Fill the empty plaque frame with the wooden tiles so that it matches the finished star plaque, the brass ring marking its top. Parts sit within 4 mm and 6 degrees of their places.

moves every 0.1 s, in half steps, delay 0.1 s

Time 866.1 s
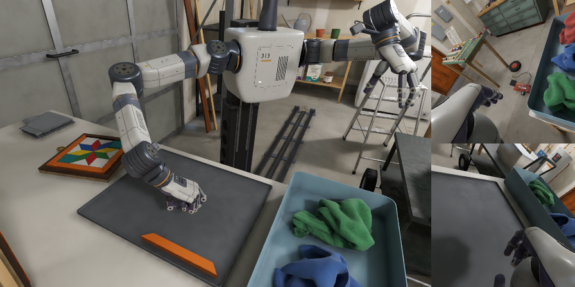C531 R484640384499600501600501506019t517523607i517570608m507544574r490540566l478539559e432566450 L624563422500600500463500593096t515512623i521394624m504394625r487393622l472396602e678541493

R496498472498562499500
R498500473500562500500
R499500472500562500500
R499500472500560500500
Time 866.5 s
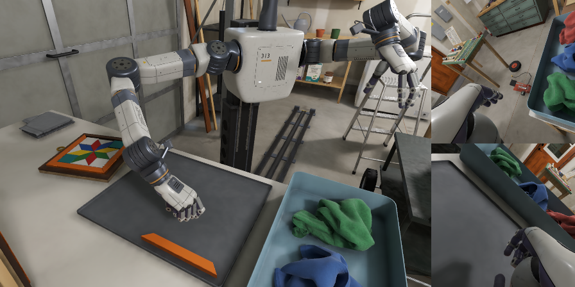C531 R483640378500600501592501460019t517523607i517570608m507544574r490540566l478539559e429563454 L624563422500600500463500593096t515512623i521394624m504394625r487393622l472396602e678541493

R499500472498560499500
R499498472498562499500
R498498473500564500500
R498500473500562500500
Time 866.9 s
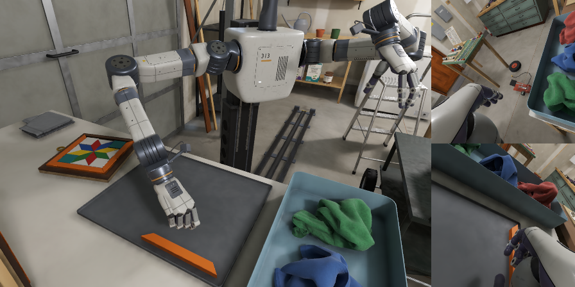C531 R483641372500600500566500424019t517523607i517570608m507544574r490540566l478539559e429562455 L624563422500600500463500593096t515512623i521394624m504394625r487393622l472396602e678541493

R499502472500562500500
R498500470500562500500
R498500470500564500500
R498500470500564500500e522516469
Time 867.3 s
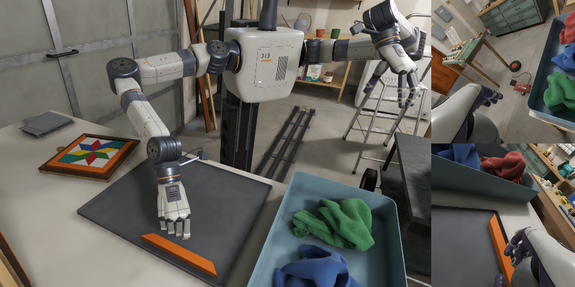C531 R482640366500600501526501403019t517523607i517570608m507544574r490540566l478539559e430564452 L624563422500600500463500593096t515512623i521394624m504394625r487393622l472396602e678541493

R499504472499564502500
R499506472499562502500
R500514474502556501500
R498516476502548501500
